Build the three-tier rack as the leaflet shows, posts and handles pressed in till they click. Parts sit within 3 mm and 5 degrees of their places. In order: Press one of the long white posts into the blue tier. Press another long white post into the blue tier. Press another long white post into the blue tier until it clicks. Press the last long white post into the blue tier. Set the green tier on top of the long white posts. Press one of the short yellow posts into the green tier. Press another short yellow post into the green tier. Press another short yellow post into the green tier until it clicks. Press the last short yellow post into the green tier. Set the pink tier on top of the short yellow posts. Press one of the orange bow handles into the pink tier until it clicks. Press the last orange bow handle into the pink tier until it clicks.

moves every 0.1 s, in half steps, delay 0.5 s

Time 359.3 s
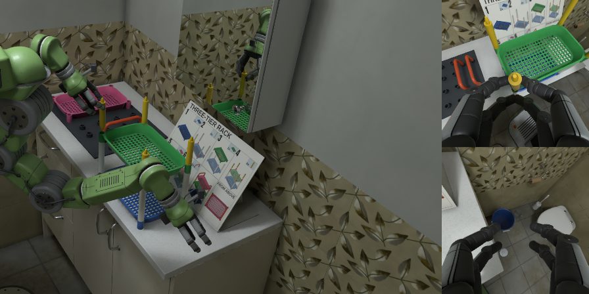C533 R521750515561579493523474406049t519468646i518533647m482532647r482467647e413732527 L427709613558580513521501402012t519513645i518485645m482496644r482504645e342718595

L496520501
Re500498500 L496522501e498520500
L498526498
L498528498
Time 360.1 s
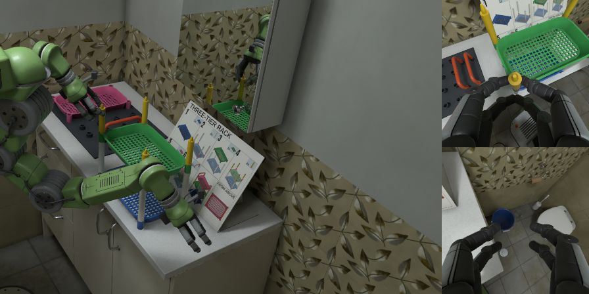C533 R521751515561579493523474406049t519468646i518533647m482532647r482467647e413732527 L427716612557581515521503402012t520513644i518485645m482496644r482504645e340722594

hold
hold
L500532502
L500530502
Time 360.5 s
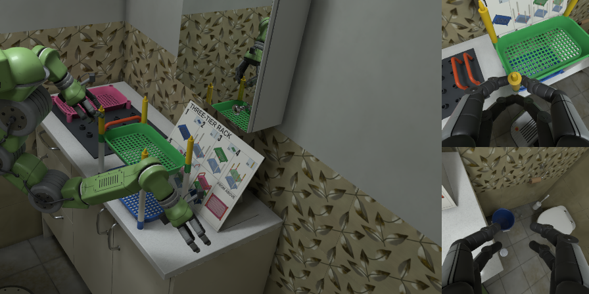C533 R521750514561579493523474406049t519468646i518533647m482532647r482467647e413731527 L426717612559579516521503402012t520513644i518485645m482496644r482504645e339725594

L500522502
L500514502t499469481i500545469m500542465r500457464
L501506504t500488495i500519493m500517491r500482491
L501500504t500501500i500500501m500501500r500500501
L498498502i500499500m500499500r500501500
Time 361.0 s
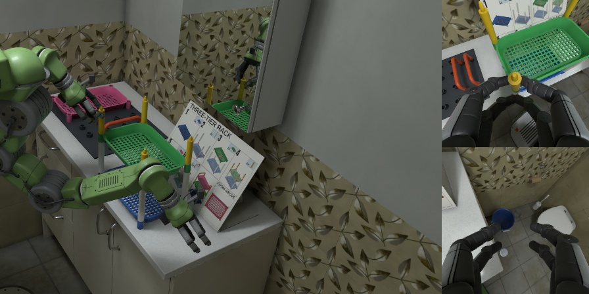C533 R521750514561579493523474406049t519468646i518533647m482532647r482467647e413732527 L427717612560579516521503402012t519513644i518485645m482496644r482504645e339725594

Lt500501499i500499500m500499499r500501499
Lt500501499i500499499m500499499r500501498
Lt500505500i500495500m500494500r500506499
Lt499508502i500493501m500487501r500513501
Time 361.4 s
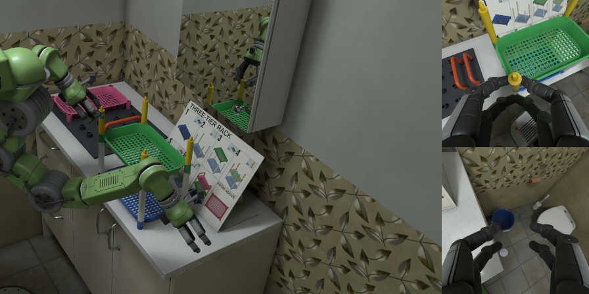C533 R521750514561579493523474406049t519468646i518533647m482532647r482467647e413732527 L427717612558580515521503402014t519514645i518484645m482495645r482505646e340723594

L496496499t499507502r500513501
L487484497t499503502i500499501m500491501
L479470498t500499500r500505500
L468464515496490501500t500497500
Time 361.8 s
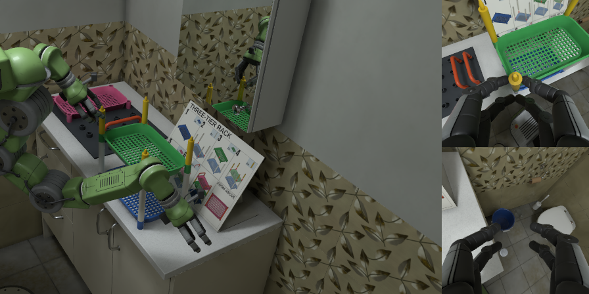C533 R521750515561579493523474406049t519468646i518533647m482532647r482467647e413732527 L427717613557581515521503402019t519517644i518482645m482492645r482507645e340723594

L459464537492480502500t500498500
L458478556488474500500
L463492569486468501500
L466502574486466501500
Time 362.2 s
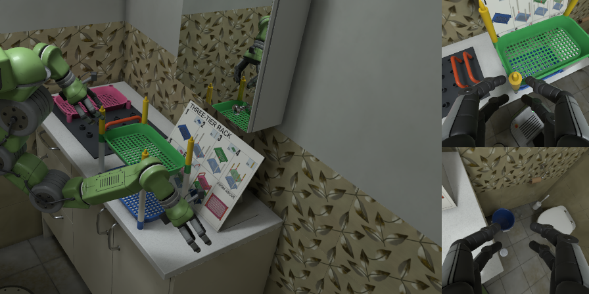C533 R521750515561579493523474406049t519468646i518533647m482532647r482467647e413731527 L426714612557581515521503402031t518524647i518477647m482480646r482520646e339721594

L466506574485466499500
L466514574487464498500
L464522573488464500500
L464528573488464500500
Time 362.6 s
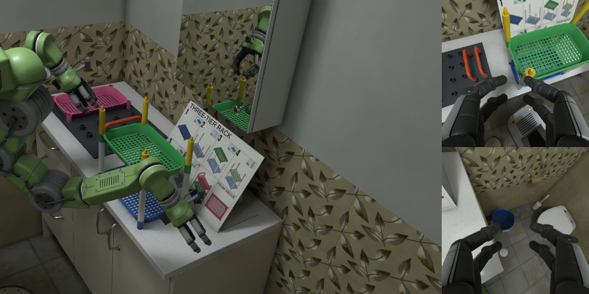C533 R521750514561579493523474406049t519468646i518533647m482532647r482467647e413731527 L418709621554582517536496407028t518522646i518478647m482479646r482522646e338717596

L466532574489464498500
L466534574491464498500
L466536572489464498500e493516514
L466536572489464496500
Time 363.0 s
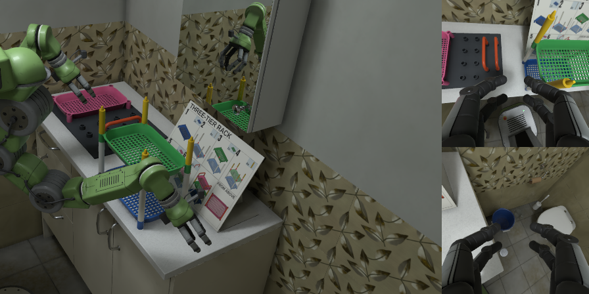C533 R521750515561579493523474406049t519468646i518533647m482532647r482467647e413731527 L411711637550584522558486420028t518522646i518478647m482479646r482522646e337717600

L464536573491464496500
L464538573493464495500
L466538572493464495500
L466536574493464495500
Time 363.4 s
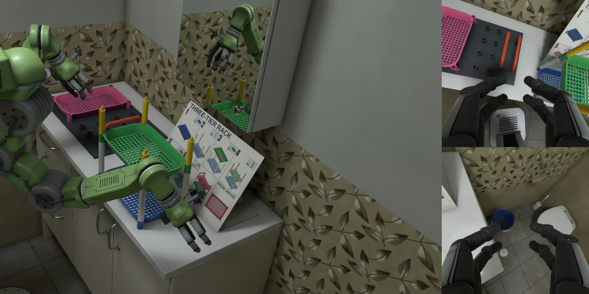C533 R521750515561579493523474406049t519468646i518533647m482532647r482467647e413731527 L404718654544586527577479439028t518522646i518478647m482479646r482522646e336721604

L466536572493464495500
L466538572494464493500
L466536572494464493500
L466536572494464493500
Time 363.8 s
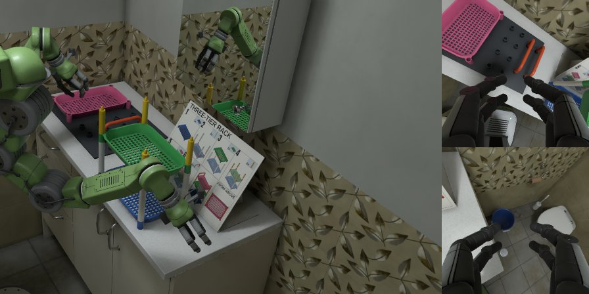C533 R521750515561579493523474406049t519468646i518533647m482532647r482467647e413731527 L397726670539586531589473463028t518522646i518478647m482479646r482522646e336726608

L466536572496464493500
L466538572496464493500
L466536572496464493500
L466536572498464490500
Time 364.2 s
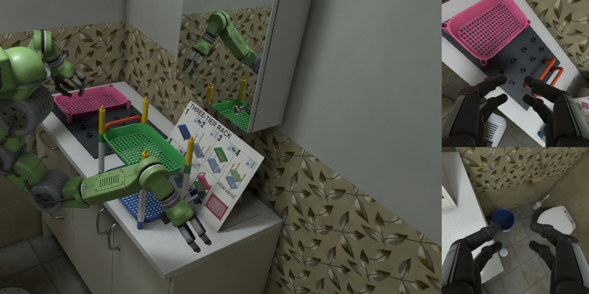C533 R521750515561579493523474406049t519468646i518533647m482532647r482467647e413731527 L390735686534587536594467490028t518522646i518478647m482479646r482522646e336729614

L466536572498462490500
L468538572498464490500
L470538572498464490500
L469538568500466490500
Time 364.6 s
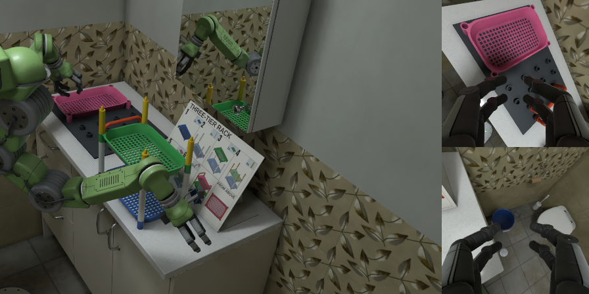C533 R521750515561579493523474406049t519468646i518533647m482532647r482467647e413731527 L383743702528587540591463516028t518522646i518478647m482479646r482522646e336731620

L472536563500470492500
L483534544501480494500
L493530524
L499518506502498500500
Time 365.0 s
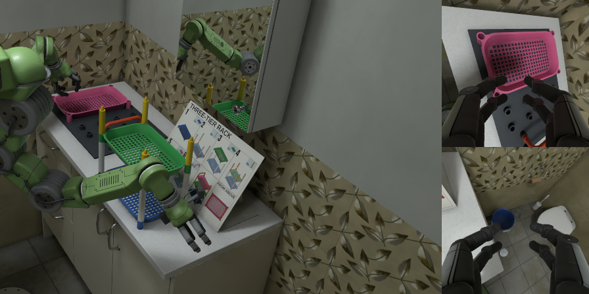C533 R521750515561579493523474406049t519468646i518533647m482532647r482467647e413731527 L375752720522586545579457544028t518522646i518478647m482479646r482522646e336732627

L500504500
hold
hold
hold
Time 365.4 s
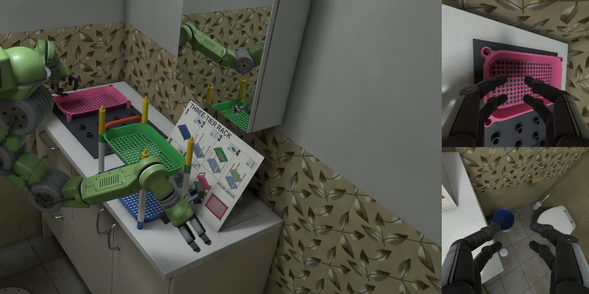C533 R521750515561579493523474406049t519468646i518533647m482532647r482467647e413731527 L371759730519586548569454555028t518522646i518478647m482479646r482522646e335732631

hold
L500500498
L502500498
hold
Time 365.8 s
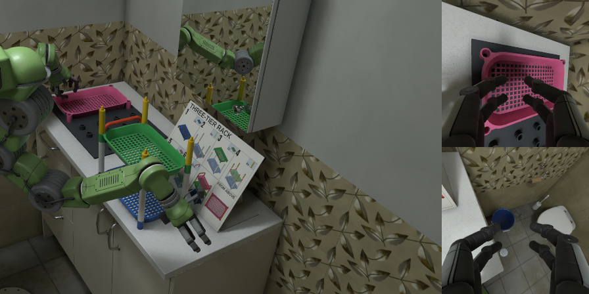C533 R521750515561579493523474406049t519468646i518533647m482532647r482467647e413731527 L371761731519585549569453555028t518522646i518478647m482479646r482522646e335733631

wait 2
B496500500
B483499500
B469498500
B462498501
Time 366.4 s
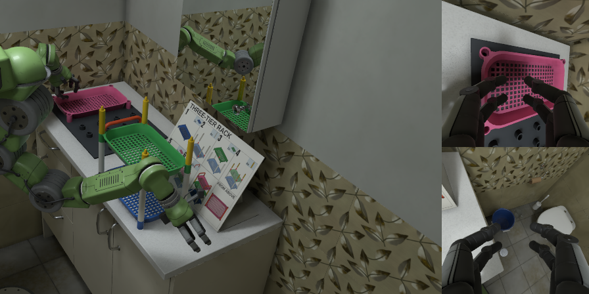C533 R521750515561579493523474406049t519468646i518533647m482532647r482467647e413731527 L372761730519585549569453555028t518522646i518478647m482479646r482522646e335733631

B466499501
B480499500
hold
hold
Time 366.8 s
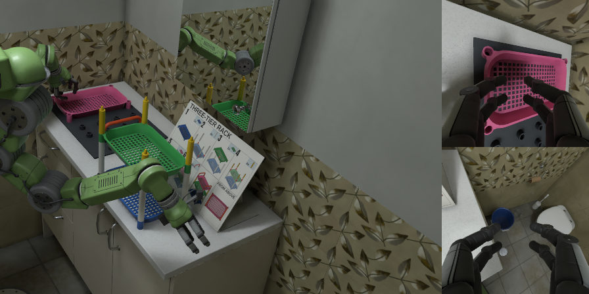C533 R518751511561579492523473406049t519468646i518533647m482532647r482467647e409731522 L369762727519586548569454555028t518522646i518478647m482479646r482522646e331733626

hold
hold
hold
hold
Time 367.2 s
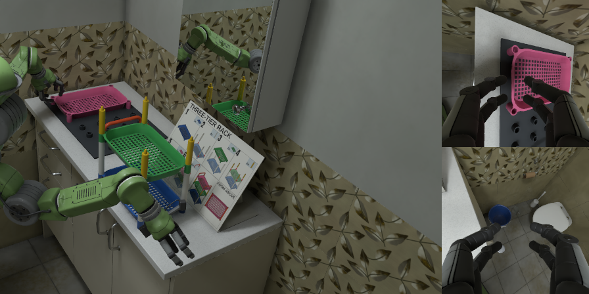C533 R510749499562578494523475406049t519468646i518533647m482532647r482467647e403731514 L360759715520585550569452555028t518522646i518478647m482479646r482522646e326733618

hold
hold
hold
R503500504 L506516507
